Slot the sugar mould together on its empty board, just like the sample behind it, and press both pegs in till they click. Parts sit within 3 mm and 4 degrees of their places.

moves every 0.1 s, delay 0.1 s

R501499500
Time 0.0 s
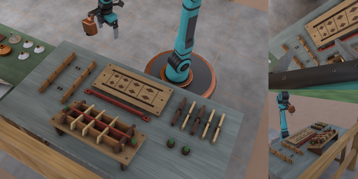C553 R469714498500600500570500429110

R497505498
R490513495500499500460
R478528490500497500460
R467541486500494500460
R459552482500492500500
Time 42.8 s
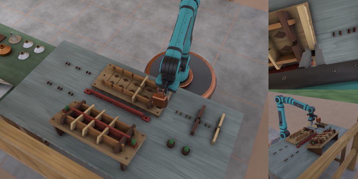C553 R541770439501600499588499453010

R430496542
R431497542
R431497543
R433499542
R438502539
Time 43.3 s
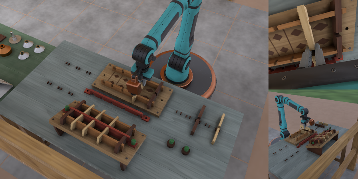C553 R508768459501600499588499452010

R452507530
R467511520
R483509511
hold
R499500502500500501500
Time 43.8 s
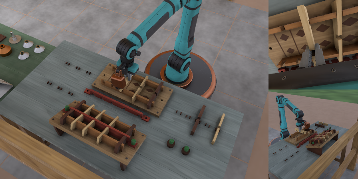C553 R493772467500600500588500452010

hold
R501499500
hold
hold
hold
R501499500
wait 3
R501500501
R501502501
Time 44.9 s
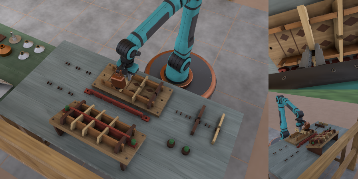C553 R494772467500600500588500452010

R501504501
R501505501
R501506501
R500506500
R500506500
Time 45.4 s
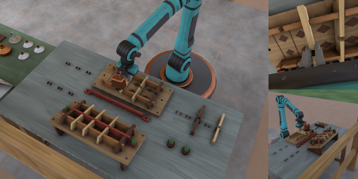C553 R494775467500600500588500452010

R500505500
R501505501
R501505501
R501506501
R501506501
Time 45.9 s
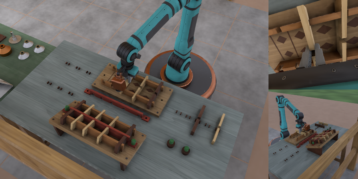C553 R494778467500600500588500452010

R501506501
R500506500
R500506500
R500506500
R501506501
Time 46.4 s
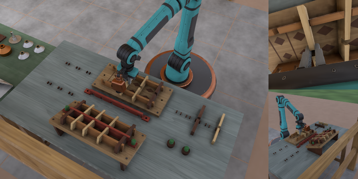C553 R494781467500600500588500452010

R501506501
R501506501
R501505501
R501503500
hold
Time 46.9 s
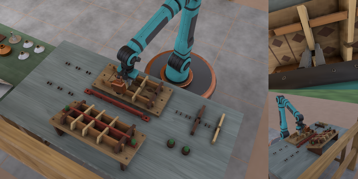C553 R494784467500600500588500452010

R500500500
hold
hold
R501499501500500500522
hold
hold
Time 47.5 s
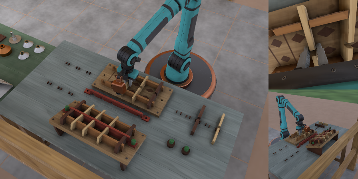C553 R494784467500600500588500452032

hold
R500498501
R500488501
R502476500500500500504
R515462496
R531456492
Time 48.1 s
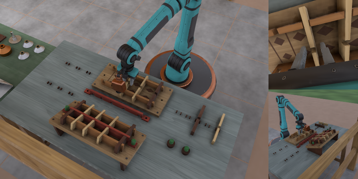C553 R495777467500600500588500452036

R551464485
R565479480
R573491473
R574497469
R573499465
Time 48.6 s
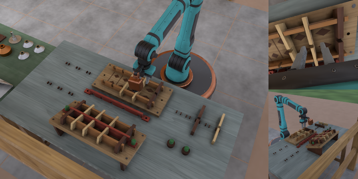C553 R522768457499600500588501452036

R572500461
R571500458
R570500457
R569500456
R568500455
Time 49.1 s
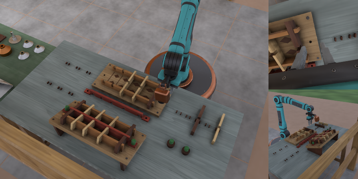C553 R553768439499600500588501452036

R567500454
R567500454
R567500453
R567500453
R567501453
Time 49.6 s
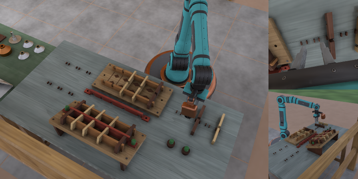C553 R582768418499600500588501452036

R567504454
R564509455
R559515459
R544521469
R528523480
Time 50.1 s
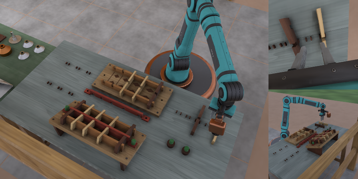C553 R609772400499600500588501452036

R513517491
R505508497
hold
R500500501
hold
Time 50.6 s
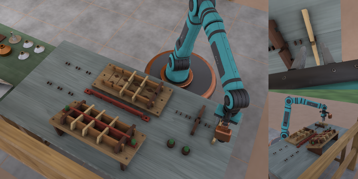C553 R612777397500600500588500452036

R500499501500499500500
hold
R500505501
R500517501
R499528501
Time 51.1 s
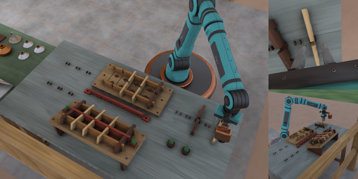C553 R612779397500600500588500453036

R499530502
R500525502
R500515502
R500506501
R500501501
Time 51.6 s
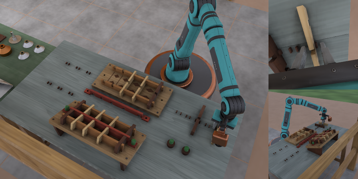C553 R612790397500600500588500452036

hold
R500499501500500500463
hold
hold
hold
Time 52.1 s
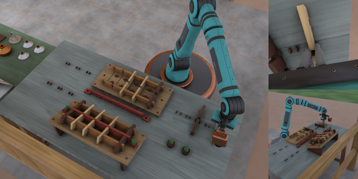C553 R612790397500600500588500452010

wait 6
R499498502
R499497503
hold
R500498502
hold
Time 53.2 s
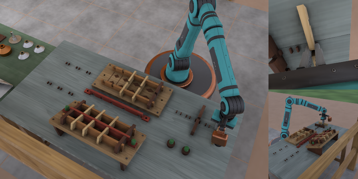C553 R612790398500600500588500452010

hold
R500486501
R498473502
R487459509
R472455518
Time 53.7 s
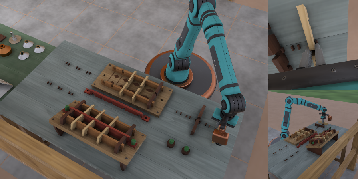C553 R611783398500600500588500453010

R454462528
R441473536
R434485540
R431491542
R431495543
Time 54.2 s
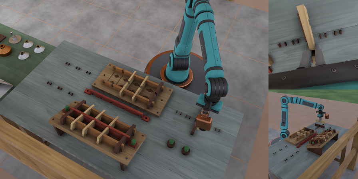C553 R586771413501600500588499452010

R430496543
R430496543
R430496543
R430496543
R430496542
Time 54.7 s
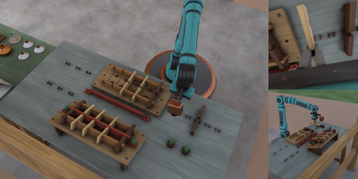C553 R555770431501600500588499452010

R430497542
R429496542
R430496543
R430497543
R430497543
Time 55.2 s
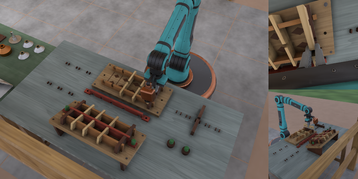C553 R524769449501600500588499452010

R429497543501501501500
R429497543
R430498542
R432500541
R437502538
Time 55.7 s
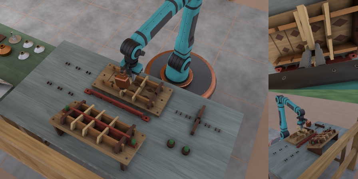C553 R493768467501600500587499452010

R451507530
R467511520
R483509510
R493505504
hold
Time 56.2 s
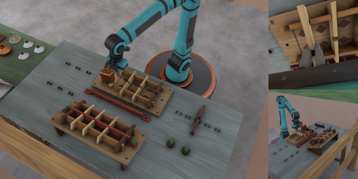C553 R479771476500600500588500452010

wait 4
R501499500
hold
hold
R501500500
R501502499
R502504499
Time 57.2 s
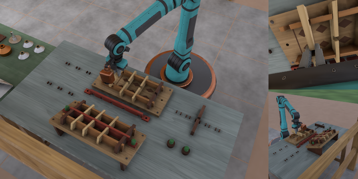C553 R479772475500600500588500452010

R502506500
R501506501
R501506501
R500506500
R501506500
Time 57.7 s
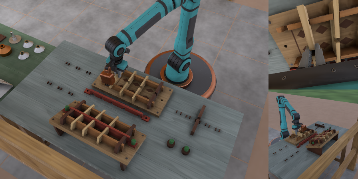C553 R479775475500600501588500452010

R501505500
R501505501
R500505501
R500506501
R501506500
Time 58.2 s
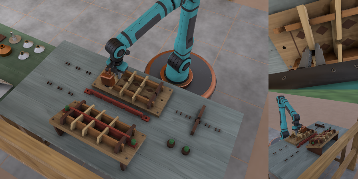C553 R479778475500600500588500452010

R501506500
R501506500
R501506501
R501507500
R501506501
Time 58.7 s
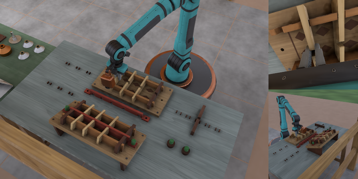C553 R479781475500600501588500452010

R501506500
R501505501
R501503500
hold
R501500500
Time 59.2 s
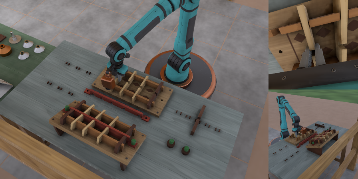C553 R479784475500600501588500452010

hold
hold
R501499501500500500522
hold
hold
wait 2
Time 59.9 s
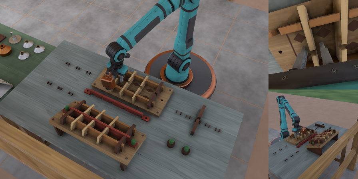C553 R479784475500600501588500452032

R500490500
R501479500500500500504
R510465498
R523457495
R542462489
R558474484
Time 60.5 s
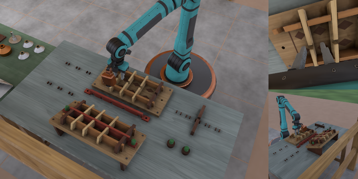C553 R484772474500600501588500452036

R568488477
R570495472
R569499467499500499500
R567500464
R566500462
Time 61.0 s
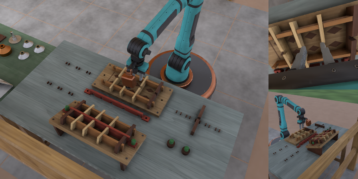C553 R512768462500600501588501452036

R566500460
R565500458
R564500457
R563499457
R563499456
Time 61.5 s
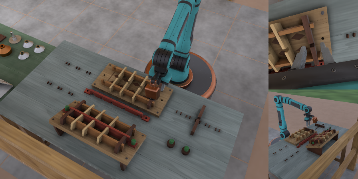C553 R541768444500600501588501452036

R563500455
R563501455
R562502455
R562504456
R559509458
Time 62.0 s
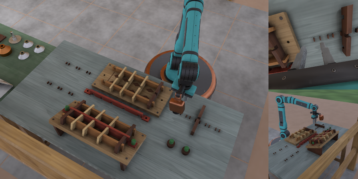C553 R568768425500600500588501452036

R555515461
R541520471
R526522481
R512517492499500500500
hold
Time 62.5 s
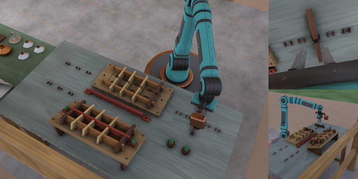C553 R587776411500600501588500452036

hold
R501499501
hold
R500500501
R500509501
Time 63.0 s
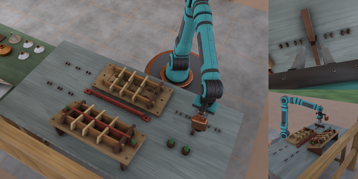C553 R588777410500600500588500452036

R500522501
R500530501
R500530501
R500521501
R500512502
